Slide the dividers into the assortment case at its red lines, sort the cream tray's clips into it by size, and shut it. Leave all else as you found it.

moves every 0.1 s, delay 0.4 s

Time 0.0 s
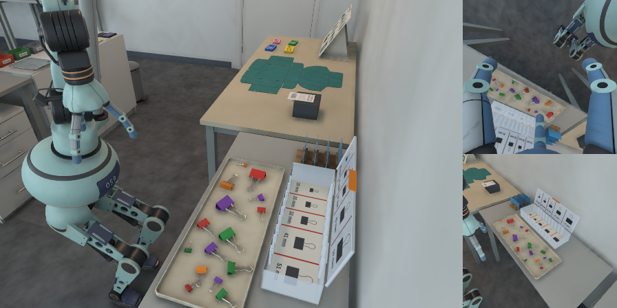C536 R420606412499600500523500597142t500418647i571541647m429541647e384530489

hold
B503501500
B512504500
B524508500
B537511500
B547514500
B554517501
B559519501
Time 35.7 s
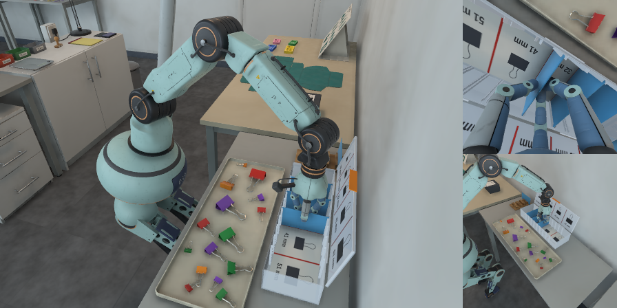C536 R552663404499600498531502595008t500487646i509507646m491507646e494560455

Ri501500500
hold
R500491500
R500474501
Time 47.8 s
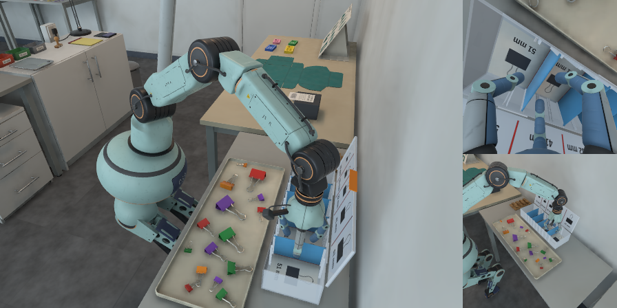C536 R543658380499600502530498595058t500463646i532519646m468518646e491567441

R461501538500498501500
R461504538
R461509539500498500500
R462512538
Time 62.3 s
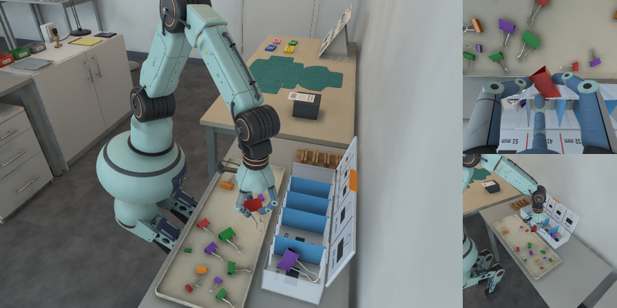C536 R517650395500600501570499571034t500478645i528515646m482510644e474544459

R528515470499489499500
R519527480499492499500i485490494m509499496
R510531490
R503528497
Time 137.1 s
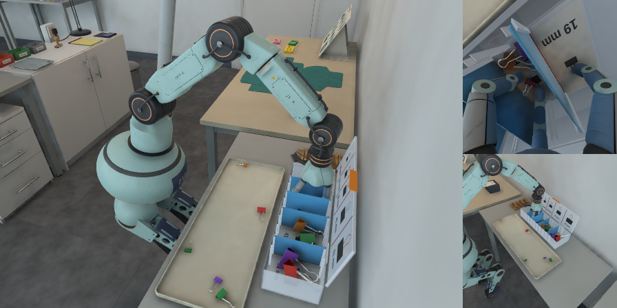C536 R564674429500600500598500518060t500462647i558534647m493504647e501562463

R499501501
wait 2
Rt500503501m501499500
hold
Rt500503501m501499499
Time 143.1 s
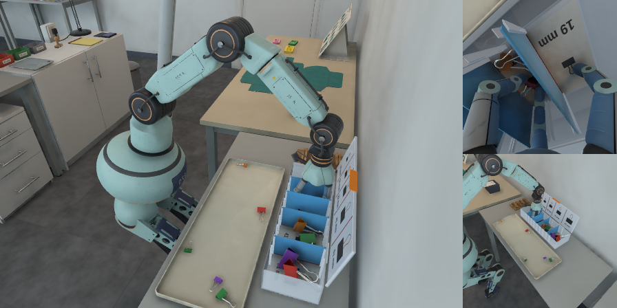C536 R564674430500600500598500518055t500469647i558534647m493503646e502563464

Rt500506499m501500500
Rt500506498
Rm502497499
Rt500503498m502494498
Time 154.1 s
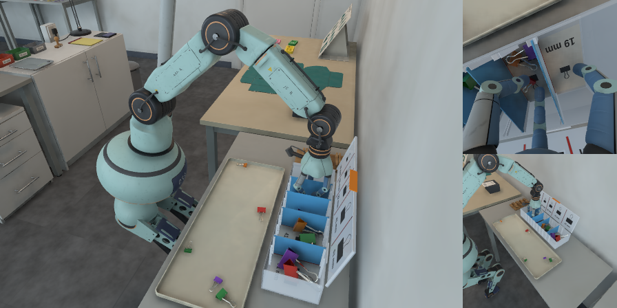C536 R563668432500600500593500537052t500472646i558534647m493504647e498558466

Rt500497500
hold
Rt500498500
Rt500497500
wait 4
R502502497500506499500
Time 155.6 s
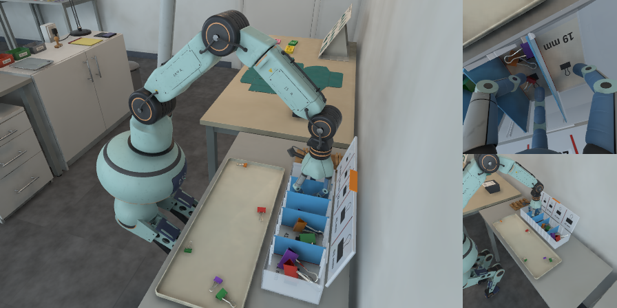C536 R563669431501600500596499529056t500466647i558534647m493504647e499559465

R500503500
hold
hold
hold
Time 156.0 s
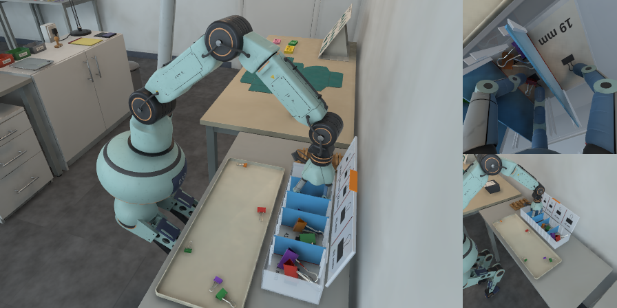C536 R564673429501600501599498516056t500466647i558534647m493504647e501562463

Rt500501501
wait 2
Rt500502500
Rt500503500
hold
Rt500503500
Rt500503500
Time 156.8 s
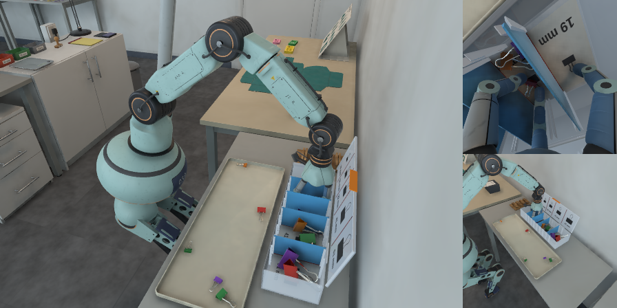C536 R564674429502600501599498516056t500467648i558534647m493504647e501562463

Rt500503500
Rt500503500
Rt500504499
Rt500505499
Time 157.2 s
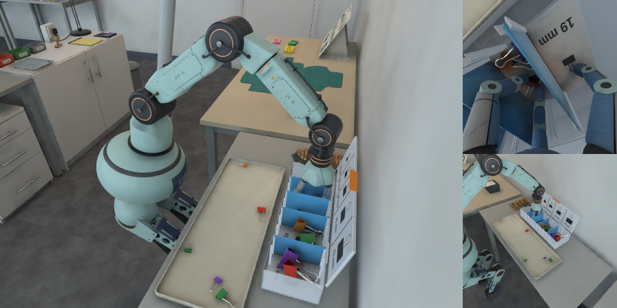C536 R564674429502600501599498516054t500470648i558534647m493504647e501562463

R500501500500501500500
R500501501t500505499
R499501502500503501500
R499501502500507501500t500505499
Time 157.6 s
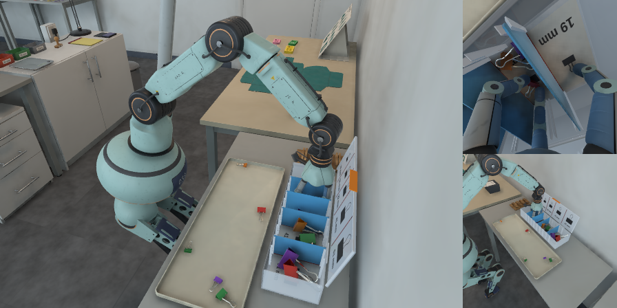C536 R564674429502600501599498516052t500473648i558534647m493504647e501562463

R499501502500510501500
R499501502500513501500
R499501502501515501500
R499501502501514500500
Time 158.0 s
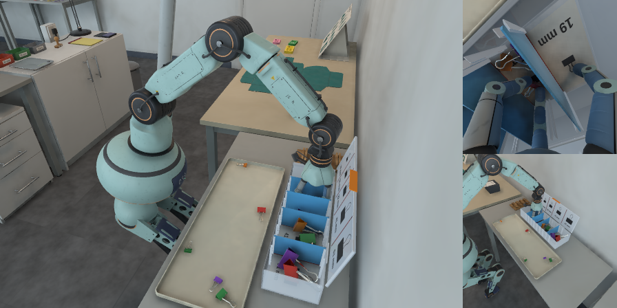C536 R564674430501600500599499514050t500477647i558534647m493505647e501562463

R499501501500513500500
R499501500500509500500t500498500
R499501500500505500500t500499500
Rt500499499
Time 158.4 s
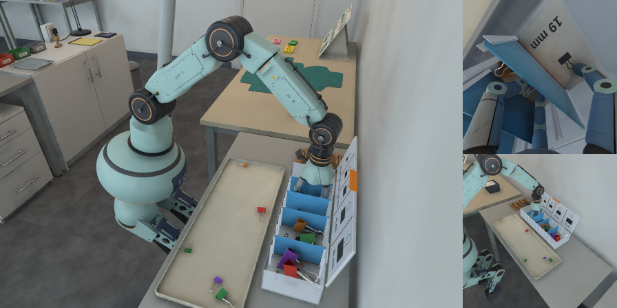C536 R563674430500600500600500496050t500478647i558534647m491506648e501562464

R500501501500501500500t500500499
hold
hold
R500501500501500500500t500501500
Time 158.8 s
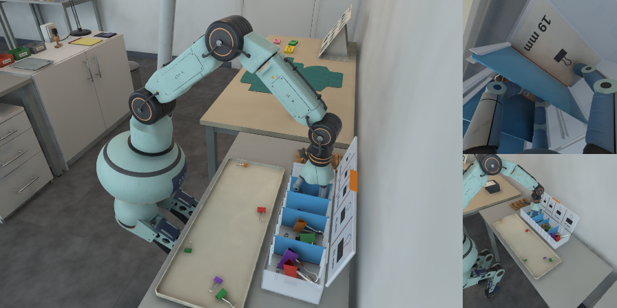C536 R563674430500600500598500482050t500477647i558534647m492505647e501562464

R500502499m501499500
hold
R500503500m500499500
hold
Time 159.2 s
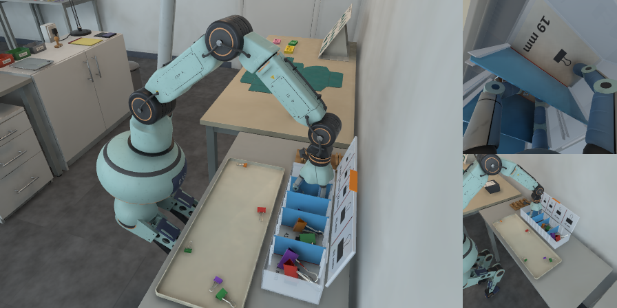C536 R563674430500600500598500481050t500476646i558534647m493505647e501562464

R500501500m499499500
R500495501500499500500
R500487501499498500500
R500474502499495500500
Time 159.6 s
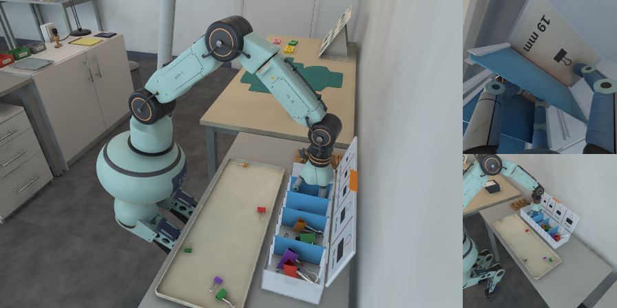C536 R563674430500600501598500481050t500476646i558534647m493505647e501562463

R501462504500492500500
R501454505500490500500
R501454508500489500500
R503464516500488500500
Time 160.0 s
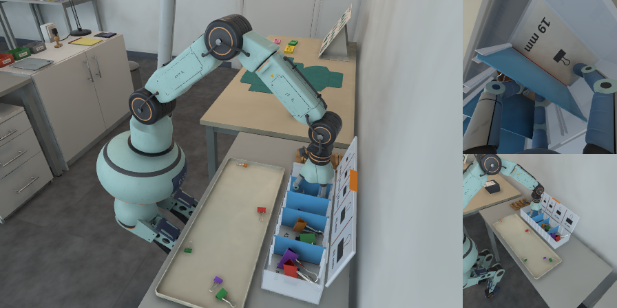C536 R563672431500600500598500483050t500477646i558534647m492505647e500561464

R506478525500488500500
R509491532500488501500
R509501534501489501500
R507514526501491500500
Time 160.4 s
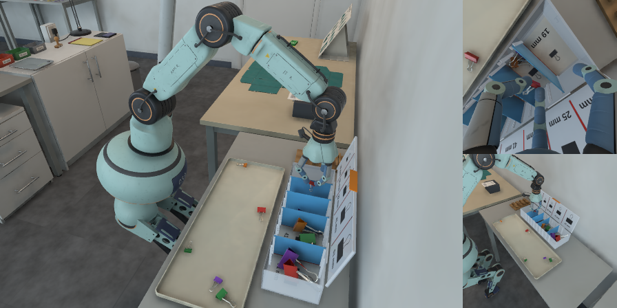C536 R563653433500600500600500496050t500477646i558534647m492505647e494553468

R504525515500493500500
R502532507500496500500
R501534503
R500527501
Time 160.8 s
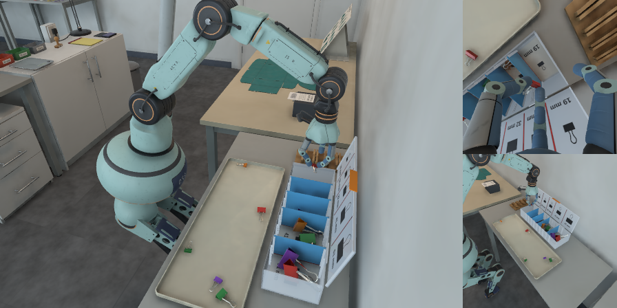C536 R567648445500600500599500514050t500477646i558534647m492505647e493551474

R499516500
R500507499
hold
R500500500
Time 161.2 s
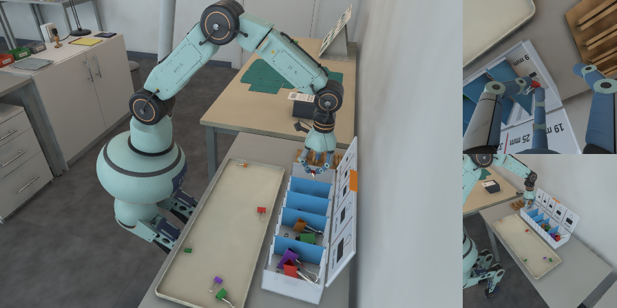C536 R568661450500600500598500521050t500477646i558534647m492505647e498555474

hold
hold
hold
R500509500
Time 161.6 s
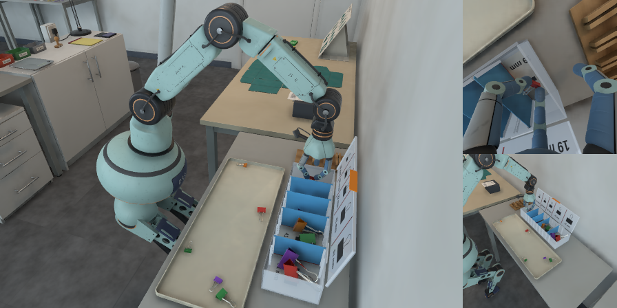C536 R568665450500600501598500521050t500477646i558534647m492505647e499556473

R500517500
R500518501
R500513501
R500509500
R500505500
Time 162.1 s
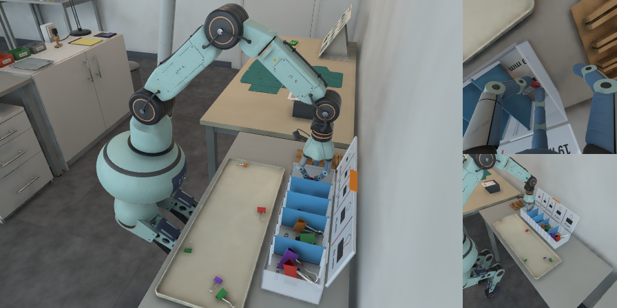C536 R568668450500600501598500521050t500477646i558534647m492505647e500557473

R500502500
hold
hold
Rt500499500
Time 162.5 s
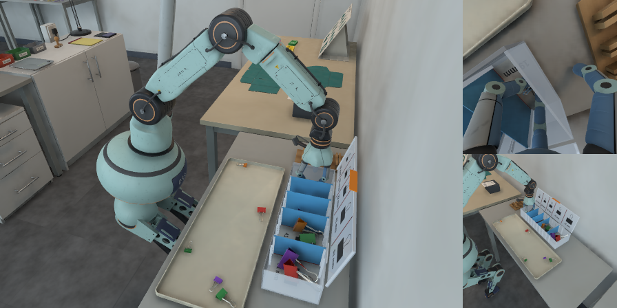C536 R568673450500600501598500521050t500477646i558534647m492505647e502559472

hold
hold
Rt500499500
hold
hold
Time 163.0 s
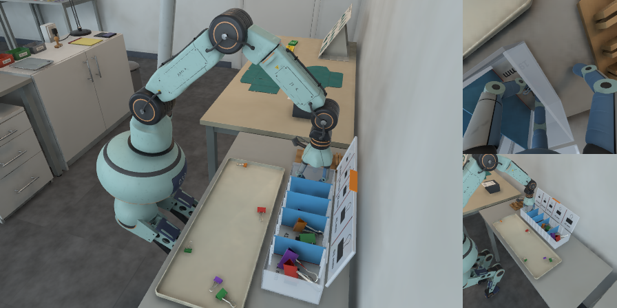C536 R568673450500600501598500521051t500476646i558534647m492505647e502559472

Rt500499500
hold
hold
Rt500495500
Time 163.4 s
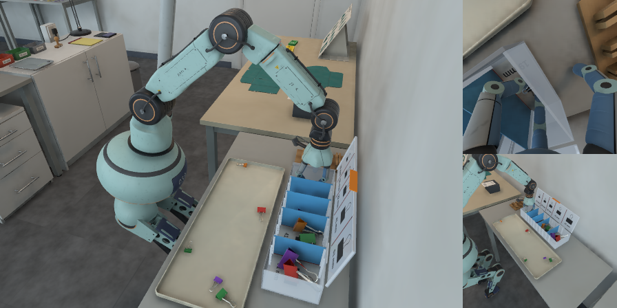C536 R568673450500600501598500521051t500475646i558534647m492504647e502559472

hold
Rt500495500
Rt500494500
Rt500495500
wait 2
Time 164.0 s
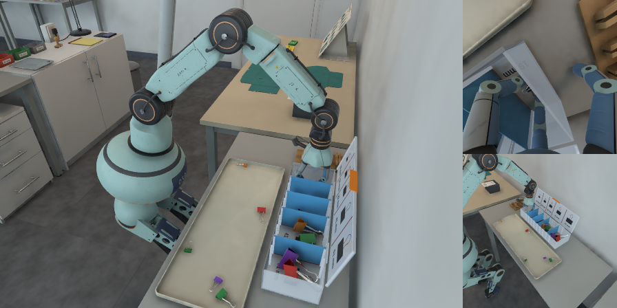C536 R568673450500600501598500521055t500470647i558534647m492504647e502559472

R500484500
R500467500
R499455500
R497453502
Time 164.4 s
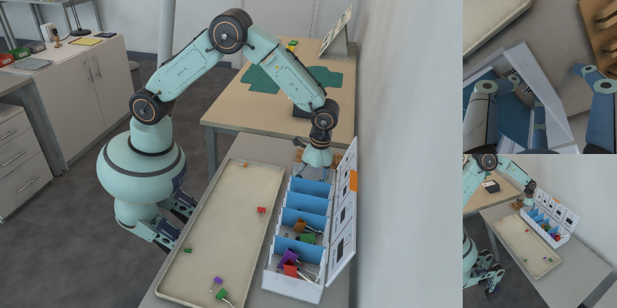C536 R568673450500600501598500521058t500465647i558534647m492504647e502559472

R489468509500504500500
R481484515500508500500
R484494511
R495499503500502501500
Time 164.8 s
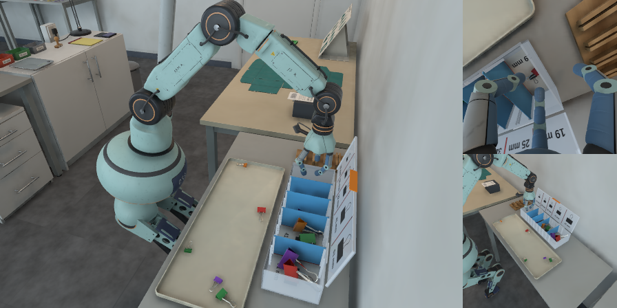C536 R567658450500600500598500521058t500464647i558534647m492504647e497554474

R500501500
hold
Rt500491500i481489500m487508501
Rt500479500i491495500m460523500
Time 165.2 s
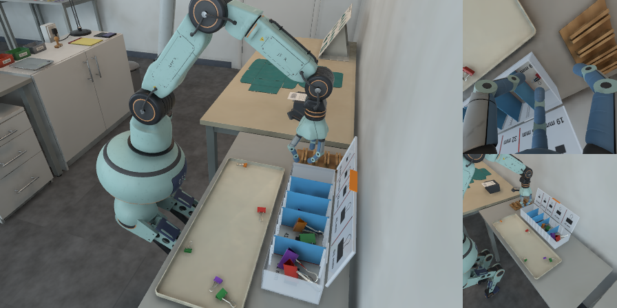C536 R561652454500600500599500514058t500464647i558534647m492504647e490547477

Rt500471500i505503499m458525501
Rt500465500i523513500m457525500
Rt500474500i518510501m468519498
Rt500487500i509505500m480512497
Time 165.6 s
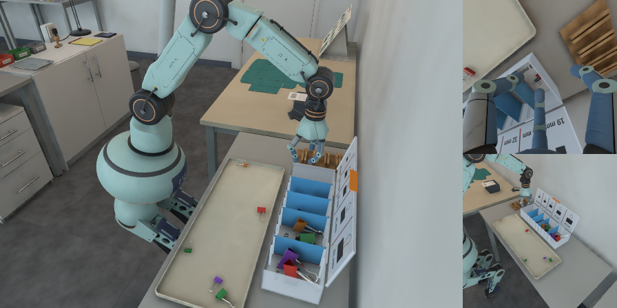C536 R562652454500600500599500513060t500459647i549529647m486508648e490548477

Rt500496499i505503499m490506497
Rt500497499
hold
R498500501500501500500t500505500i495497500m505497500
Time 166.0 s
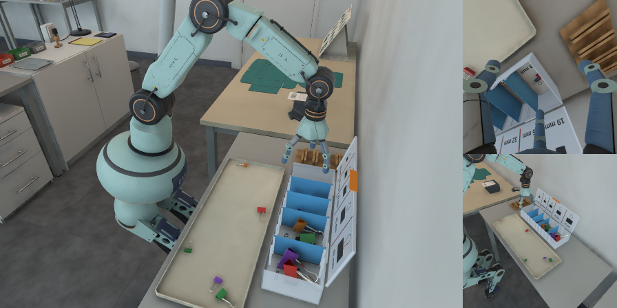C536 R562652454500600500599500513139t500421647i567539648m435537649e490548477

R489499508501506500500t500514500i490494500m510494500
R478499516503511500500i490494500m510494500
R470499522505515501500t500509499i491495499m509495499
R467499523505516502500t500506500i491495500m509494500
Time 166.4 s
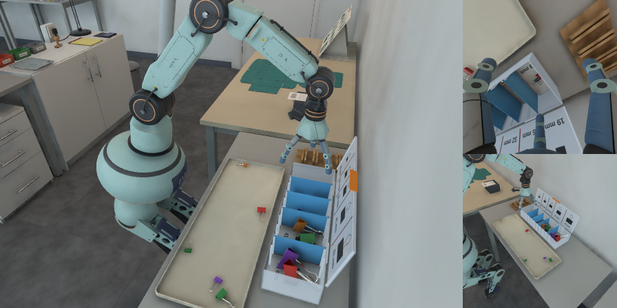C536 R562652454500600500599500513142t500417646i571541647m430541647e490548477

R466499524505517502500t500505500i491495500m510494500
R465500524505517501500t500505500i490494500m510494500
R466503523506517501500t500506500i491494500m510494500
R467507523506517502500t500508500i490494500m509495500
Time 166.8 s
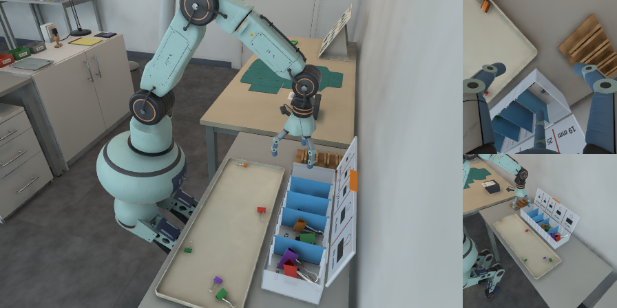C536 R552652462500600505600501495118t500433646i558533647m443533647e484543480

R467510523505517502500t500509500i496498500m504498500
R467511523505517502500t500509500i496498500m503498500
R467511523506517502500t500508500
R467511523506517502500t500499500i494497499m506497499
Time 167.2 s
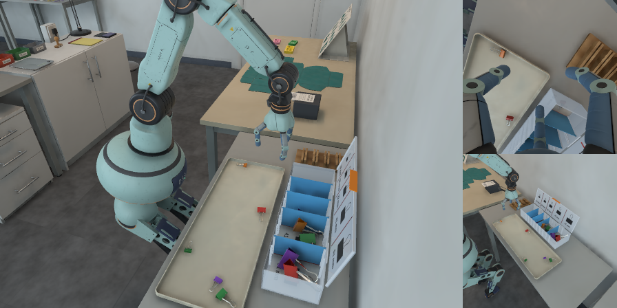C536 R537653473501599513595503470095t500440647i546526647m455526647e473537483

R470509521505515501500t500503500i499500500m501500500
R475508517504513501500t500504500i496498500m504498500
R485505510502508501500t500503500i502501500m498501500
Rt500501500m498501500
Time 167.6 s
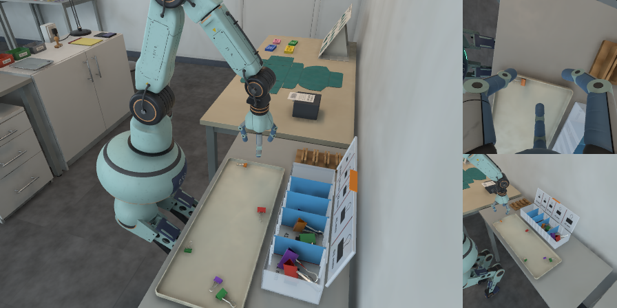C536 R522657483503598520584509446081t500451647i542524647m459524647e464534486

hold
hold
R500500500
hold
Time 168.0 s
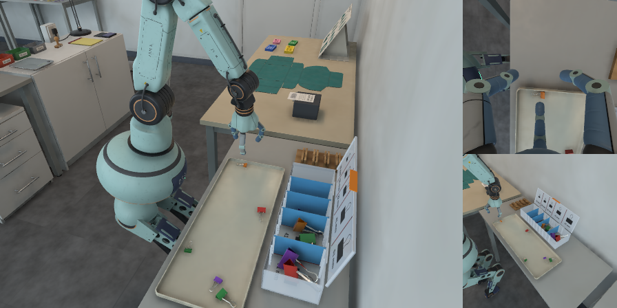C536 R513660489505597523574512434076t500453647i539523647m461523646e458532488

hold
R497514498
R495527497500501500500
R497527498
R498519499
R499512499
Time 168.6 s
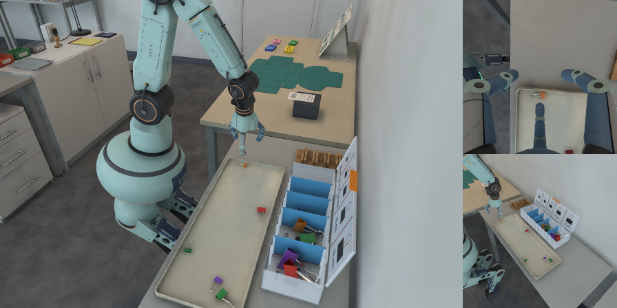C536 R513660489505597523574512434079t500453647i541524646m459524646e458532488

R500507499
R500503497
R499502495
R498501491m496503501
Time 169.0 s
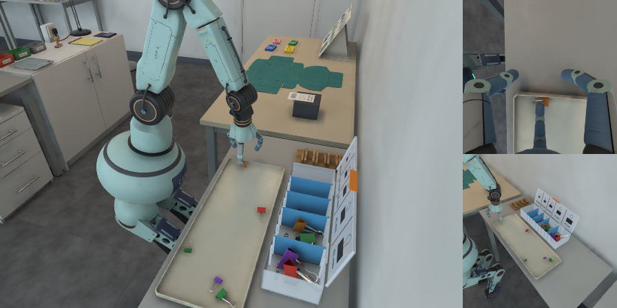C536 R512670489505597524574512434079t500453647i541524646m459524646e467535485

R497501489m493505502
R498501489m491506502
R499500492m490506502
R500494497m488507502
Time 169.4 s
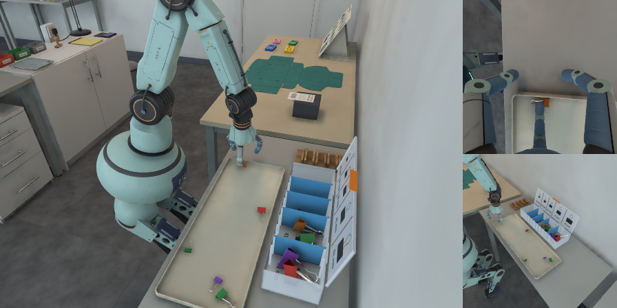C536 R512672487505597523574512434075t500453647i541524646m464520645e469535485

R500489501m488507501
R500491502m495503500
Rm502498499
Rm505497499
